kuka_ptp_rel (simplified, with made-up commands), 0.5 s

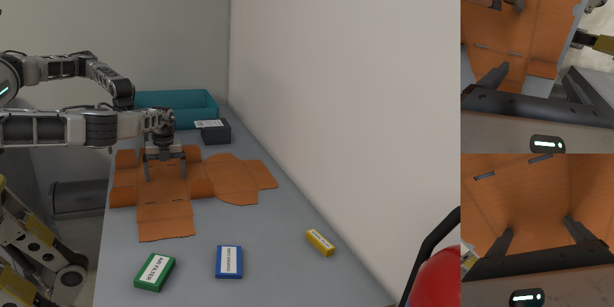R joints 80 -13 -101 47 89 -77 -28, 482 96 15, 0 0 -100, 100 -1 0, 104. L joints 82 55 -92 121 82 -85 -25, 368 200 79, 0 0 -100, -100 1 0, 108. Torso joints 387. Base. Camera 439 -877 562, 24 87 -43, 97 -25 3

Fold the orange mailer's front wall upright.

R: GRIP(105.0)
L: PTP_REL {A1 -5.01, A2 -1.73, A3 -2.37, A4 -3.73, A5 -5.39, A6 4.61, A7 -0.93}
